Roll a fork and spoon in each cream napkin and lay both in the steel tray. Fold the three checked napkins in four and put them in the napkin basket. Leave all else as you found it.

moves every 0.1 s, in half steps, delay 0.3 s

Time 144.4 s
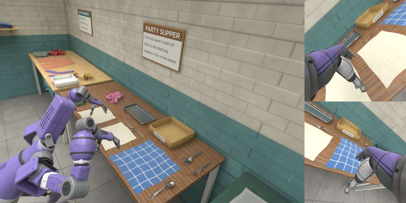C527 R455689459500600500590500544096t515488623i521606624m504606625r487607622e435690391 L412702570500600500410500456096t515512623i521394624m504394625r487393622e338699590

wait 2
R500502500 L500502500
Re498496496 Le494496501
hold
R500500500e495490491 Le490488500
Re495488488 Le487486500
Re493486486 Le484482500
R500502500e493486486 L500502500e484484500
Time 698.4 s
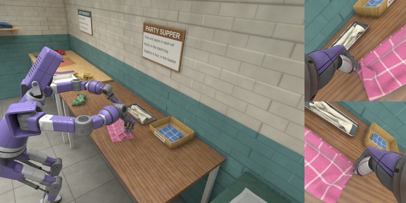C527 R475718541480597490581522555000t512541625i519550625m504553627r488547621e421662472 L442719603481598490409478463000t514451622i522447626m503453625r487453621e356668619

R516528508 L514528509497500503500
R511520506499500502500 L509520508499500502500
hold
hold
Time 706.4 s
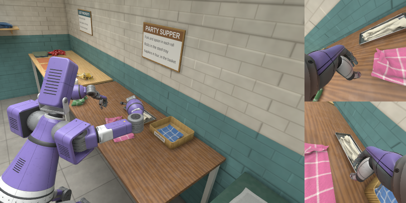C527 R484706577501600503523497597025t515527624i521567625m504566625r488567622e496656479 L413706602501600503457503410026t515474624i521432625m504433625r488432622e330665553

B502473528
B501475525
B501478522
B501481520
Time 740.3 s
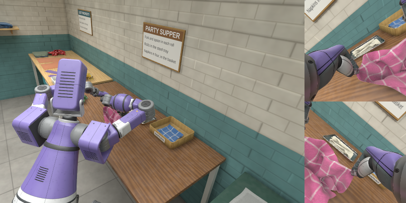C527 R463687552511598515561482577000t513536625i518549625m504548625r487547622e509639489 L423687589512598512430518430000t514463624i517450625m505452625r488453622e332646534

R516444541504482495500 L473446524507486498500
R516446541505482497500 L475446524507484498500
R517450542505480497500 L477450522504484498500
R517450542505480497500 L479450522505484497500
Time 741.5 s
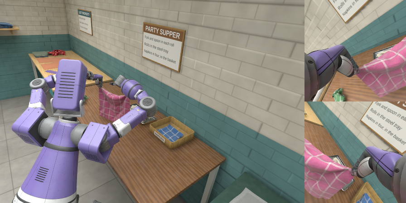C527 R474655578511596527527471592000t513536625i518548625m504548625r487547622e509631485 L410655604510596527456528415000t514463624i517450625m505453624r488453622e333634531

R515466545506488499500 L501466521504490498500e523480501
R512472539506490499500 L503470518504492498500e521480499
R512476530504492498500 L501476514504492498500
R506484521 L502486510503494500500
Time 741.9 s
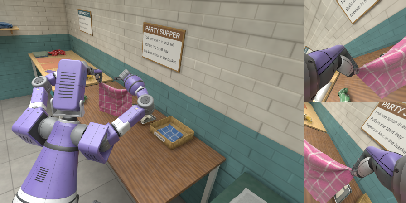C527 R477646588509595531518468593000t513536625i518548625m504548625r487547622e506630489 L409647608509595531463532413000t514463624i517450625m505453624r488453622e337630531

R503492513503498500500 L501492506
hold
hold
hold
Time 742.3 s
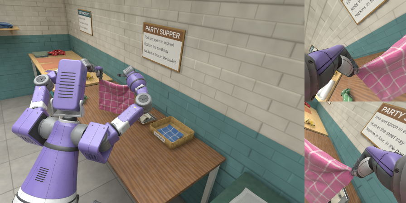C527 R479642594508594533513466593000t513536625i518548625m504548625r487547622e503630491 L410642611508594533467534412000t514463624i517450625m505453624r488453622e340628531

hold
hold
hold
hold
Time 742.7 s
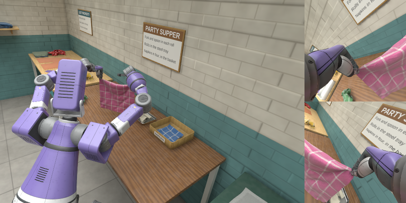C527 R479642594508594534513465593000t513536625i518548625m504548625r487547622e503630491 L410642611508594533467534412000t514463624i517450625m505453624r488453622e340628531

hold
hold
hold
hold
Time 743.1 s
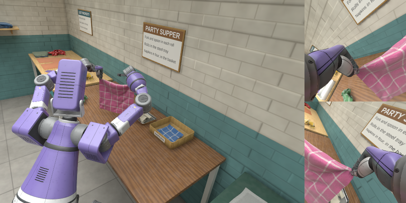C527 R479642594508594534513465593000t513536625i518548625m504548625r487547622e503630491 L410642611508594533467534412000t514463624i517450625m505453624r488453622e340628531

hold
hold
hold
hold
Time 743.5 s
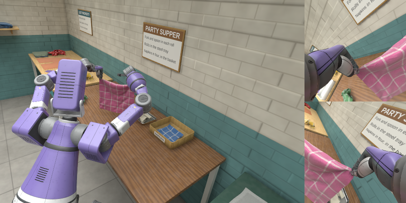C527 R479642594508594534513465593000t513536625i518548625m504548625r487547622e503630491 L410642611508594533467534412000t514463624i517450625m505453624r488453622e340628531

hold
hold
hold
hold
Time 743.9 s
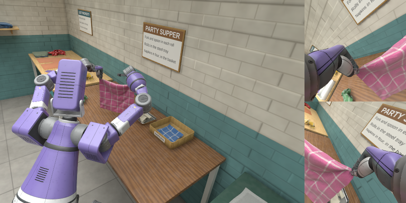C527 R479642594508594534513465593000t513536625i518548625m504548625r487547622e503630491 L410642611508594533467534412000t514463624i517450625m505453624r488453622e340628531

hold
hold
hold
hold
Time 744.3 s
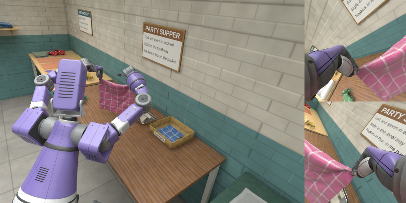C527 R479642594508594534513465593000t513536625i518548625m504548625r487547622e503630491 L410642611508594533467534412000t514463624i517450625m505453624r488453622e340628531

hold
hold
hold
hold
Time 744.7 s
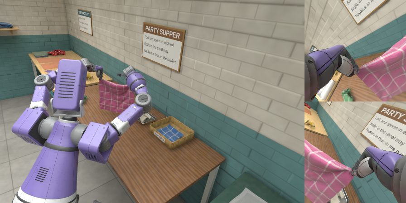C527 R479642594508594534513465593000t513536625i518548625m504548625r487547622e503630491 L410642611508594533467534412000t514463624i517450625m505453624r488453622e340628531

hold
hold
hold
hold
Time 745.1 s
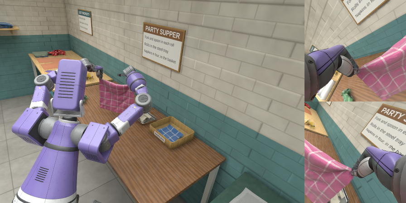C527 R479642594508594534513465593000t513536625i518548625m504548625r487547622e503630491 L410642611508594533467534412000t514463624i517450625m505453624r488453622e340628531

hold
hold
hold
hold
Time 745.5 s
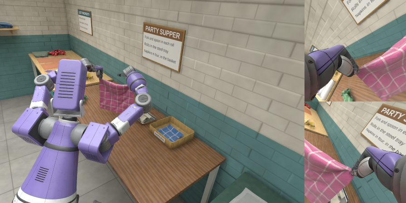C527 R479642594508594534513465593000t513536625i518548625m504548625r487547622e503630491 L410642611508594533467534412000t514463624i517450625m505453624r488453622e340628531

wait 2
R500510500498500499500 L500510500
R502522501497500500500 L502522501
R502534501 L500534503497500500500
R502542501497500500500 L500544503
R500550500497498500500 L500550500497500500500
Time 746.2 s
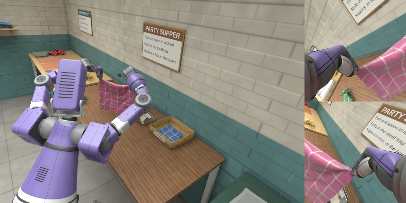C527 R479644594509594533513466593000t513536625i518548625m504548625r487547622e504631491 L410644611508594533467534412000t514463624i517450625m505453624r488453622e339629531

R500552497497498500500e513518497 L500552497
R499554489496500502500e516514490 L496554489497500500500
R495550481 L495550481497500500500
R493544474497500500500 L493544474497500500500
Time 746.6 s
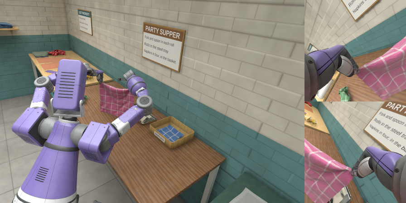C527 R479654594508595531512468594000t513536625i518548625m504548625r487547622e506635491 L410654611508595532467532411000t514463624i517450625m505453624r488453622e337633533

R491538467497500500500 L491538467497500500500e469508490
R490532458497500500500 L490532458e470502489
R490526453497500500500 L488526454497500500500
R490526453496500502500 L488526451496500502500
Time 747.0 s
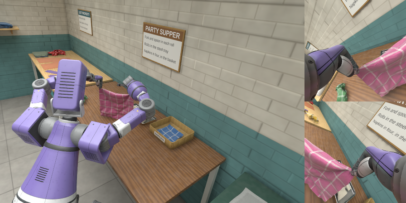C527 R478663589507595530513470594000t513536625i518548625m504548625r487547622e510638488 L408664606508595530467531411000t514463624i517450625m505453624r488453622e332637532

R488526454496500502500 L488526454496500502500
R488528454 L488526454494500501500
R490526453496500499500 L488526454
R490526453494500501500e516502477 L488526451496500502500
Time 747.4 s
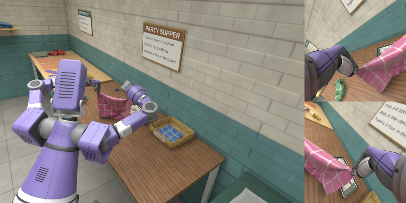C527 R475669579507596528513472595000t513536625i518548625m504548625r487547622e515640483 L406669596507596528467529410000t514463624i517450625m505453624r488453622e326638529

R488526454e515502479 L490526453496500502500
R489528457496500502500e514504480 L490528456494500501500
R490530458493500502500 L490532458493500502500
R490532458490500502500 L489534460492500504500
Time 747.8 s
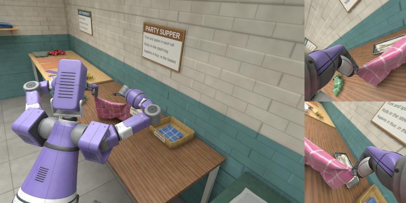C527 R473675569507596526513474596000t513536625i518548625m504548625r487547622e519641478 L404675586506596526467526409000t514463624i517450625m505453624r488453622e320640527

R490534461490500502500 L490532461492500501500
R489536460492500501500 L490534461492500501500e486506491
R490536461493500502500 L490536461493500502500e486504491
R490536461490500502500 L490536461492500504500
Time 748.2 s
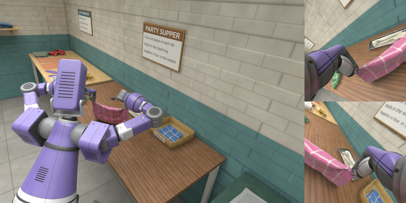C527 R471681560505598521513479597000t513536625i518548625m504548625r487547622e521643475 L401681578505598521467522408000t514463624i517450625m505453624r488453622e317642525

R492534462490500502500 L491534464490500502500
R491536464490500502500 L491536464489500501500
R491536464490500502500e505502491 L491538464490500502500
R491536467490500502500e502502494 L491536467490500502500
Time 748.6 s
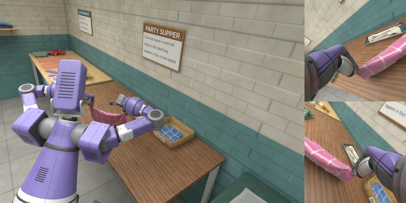C527 R469689552504599515514485598000t513536625i518548625m504548625r487547622e523646472 L399689569504599515467516407000t514463624i517450625m505453624r488453622e314644524

R493528474492500501500 L493530474490500502500
R495524481493500502500 L496524479
R499514486496500502500 L499514486496502502500
R499508492 L498508493
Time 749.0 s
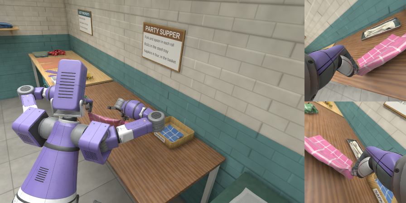C527 R467696545502600508514491599000t513536625i518548625m504548625r487547622e523647471 L397696562502600508466509406000t514463624i517450625m505453624r488453622e313647523

hold
L500500500
hold
hold
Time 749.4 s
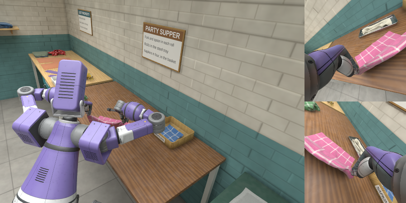C527 R466698543502600507514493599000t513536625i518548625m504548625r487547622e524648470 L397699560502600507465507406000t514463624i517450625m505453624r488453622e312647523

hold
R502506507498500499500 L501504508
R503512515 L505510517
R505518525497500500500 L507516526497500500500
R509520530 L507520532e512500510
R509522536499500502500 L508522538
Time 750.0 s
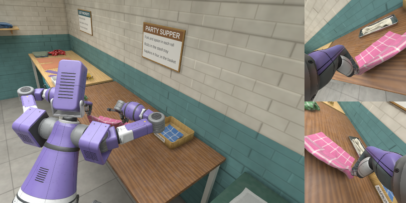C527 R467699544502600506514494599000t513536625i518548625m504548625r487547622e523649472 L397699562502600507466507406000t514463624i517450625m505453624r488453622e313648524

R508522538 L507522542
R510522539500502500500 L509522543
R510522539 L509520543500502500500
R510522539 L510524542
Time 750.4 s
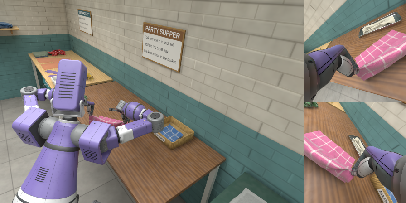C527 R469704551501600505514495599000t513537625i518548625m504548625r487547622e522651475 L399704569501600505465505406000t514463624i517450625m505453624r488453622e316649526

R510526539 L510526542
R511528537 L510528539
R511530534500502500500e488508518 L510528539e521508515
R511530534 L509532536e521506512
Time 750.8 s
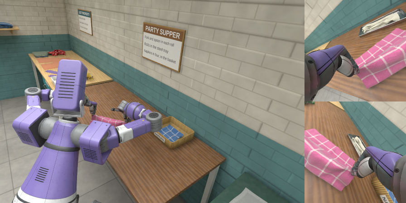C527 R471709560501600504515495599000t513537625i518548625m504548625r487547622e520653479 L401709578501600505465505407000t514463624i517450625m505453624r488453622e320651529

R511532534 L509532536
R509536533 L508534535500502500500
R509536533 L508536535497502500500
R507536529499502502500 L507536532
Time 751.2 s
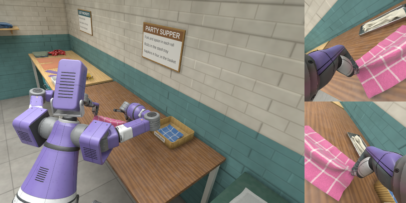C527 R473715567501600504516496599000t513537625i518548625m504548625r487547622e517655484 L403715586501600505465505407000t514463624i517450625m505453624r488453622e325653532

R507538523497502500500 L507538526
R505536517 L505536517
R504534511 L503534513
R502528507 L502530507
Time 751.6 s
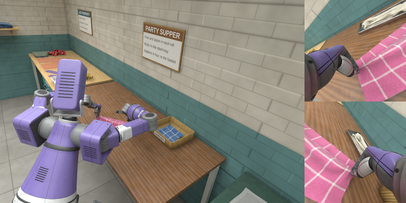C527 R474723573501600503517497599000t513537625i518548625m504548625r487547622e514660488 L405723593501600503464503407000t514463624i517450625m505453624r488453622e330658534

R502520504 L502520504
R502510501 L500510500
R500504500
L500500500
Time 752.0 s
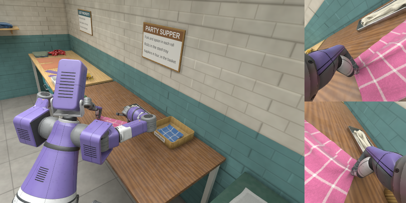C527 R475729575501600503517497599000t513537625i518548625m504548625r487547622e513663489 L405729594501600503464504407000t514463624i517450625m505453624r488453622e332661535

hold
hold
R499494504502500501500 L499494504
R498488506503500500500 L499488507502502501500
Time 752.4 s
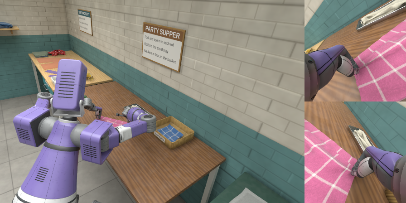C527 R475730575501600503517497599000t513537625i518548625m504548625r487547622e513663489 L405729594501600504464504407000t514463624i517450625m505453624r488453622e332661535

R499488507503500500500 L498488509
R499492507503500500500 L498494509
R500498510 L500500510
R500504510 L501504508
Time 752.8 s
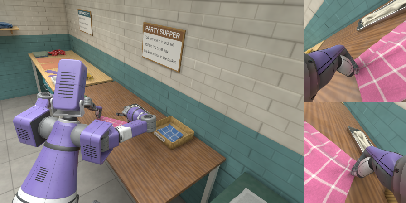C527 R475728576501600504517496599000t513537625i518548625m504548625r487547622e513663489 L405728596501600504463504407000t514463624i517450625m505453624r488453622e332661535

R500510510e494498508 L501510508
R501512508 L501512508e506500502
R501510506 L501510506
hold
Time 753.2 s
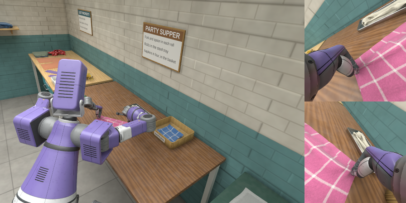C527 R475728578501600505517495598000t513537625i518548625m504548625r487547622e512663490 L405728597501600504463504407000t514463624i517450625m505453624r488453622e333661535

hold
hold
R502500501t504525490m500494497 L500500503
R502500504t504517494i502494498m500500499r499505500 L502500504501500498500t502486494i503507497m500498499r499495501
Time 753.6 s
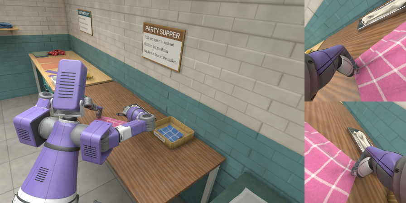C527 R475730579501600505517495598000t513537625i518548625m504548625r487547622e511663491 L405730598501600504463504407000t514463624i517450625m505453624r488453622e333661536

R501500506t503500498i503508501m500512500r500510500 L502500504t501501498i503494500m499488500r499483502
R501498506t502489499i502520501m500519500r500517500 L501500506t500512500i502487500m500485501r499481500
R502498504t502486500i501520500 L501500506t500515501i501483501m500483501r501488499
R503498505m500510500r501509499 L501500506i501486500m500488501r501492499
R502500507r500507500 L502500504t500505501i501493500
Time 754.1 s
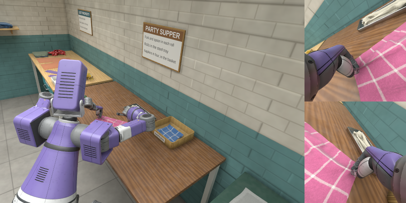C527 R475730579501600505517495598008t515535624i520556626m504560625r487558622e511663491 L405730599502600505463505407006t515465623i520444625m504442624r487438623e334661536

R501500506t500499500i500501500 L503500505t500501500
R502500504 L501500506
R502500504 L501500506
hold
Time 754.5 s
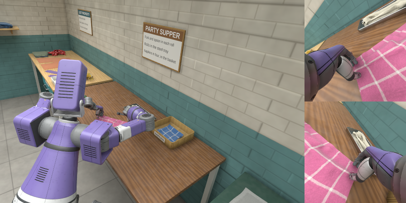C527 R476729581501600505517495598031t515524624i521570626m504569625r487569622e510663492 L406730600502600505463505407031t515476625i521431626m504431625r487431622e335662536

hold
R502500501
hold
R500498500 L500498500
R500492500 L500492500
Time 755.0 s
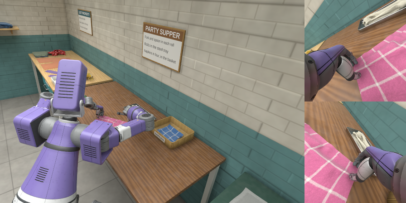C527 R476729581501600505517495598031t515524624i521570626m504569625r487570622e510663492 L406730601502600505463505407030t515476624i521430626m504430625r487430622e335662536

R502484501 L499484502503500500500
R504476501 L499474502
R503468500500502500500 L499468502
R501464498 L498462499
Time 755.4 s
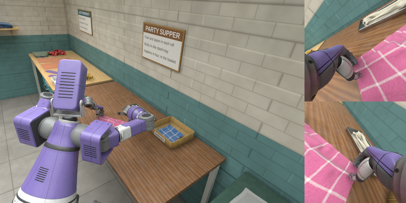C527 R476728581501600505517495598031t515524624i521570625m504569625r487570622e510663492 L406729601502600505463505407030t515476624i521430626m504430625r487430622e335661536

R499462494 L498460496
R499460489503500500500e510474488 L496458489e488472496
R497460485 L494462485503500500500
R497460482 L494462482
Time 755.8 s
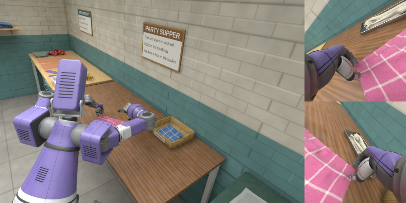C527 R476722581501600505518495598031t515524624i521570626m504569625r487570622e511660491 L405722601502600506463506407030t515476624i521430626m504430625r487430622e333658535

R494464479 L492466481
R494470479 L495468481
R495476481 L494474482
R497482485 L495482483
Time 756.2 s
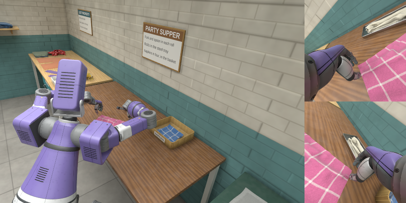C527 R476713578501600507518493598031t515524624i521570625m504569625r487570622e513655488 L404713598502600508463508407030t515476624i521430626m504430625r487430622e329653534

R496488489 L497488487
R498494493
hold
hold
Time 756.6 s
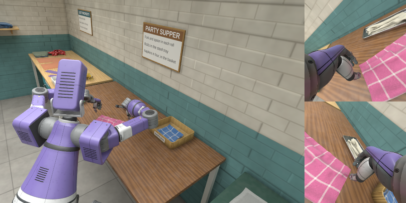C527 R475709574501600507518493598031t515524624i521570626m504569625r487570622e515653486 L403709594502600508463508407030t515476624i521430626m504430625r487430622e327651532

L500500500
hold
B500501499
B500503496
B500506493
R499500502501500498500 B500509491
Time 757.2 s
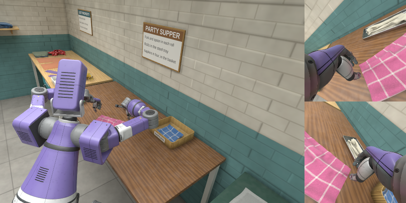C527 R475708574501600506518493598031t515524624i521570626m504569625r487570622e515653486 L403708594502600507463508407030t515476624i521430626m504430625r487430622e327651532

B501512488
B501515485
B501517483
B501519481
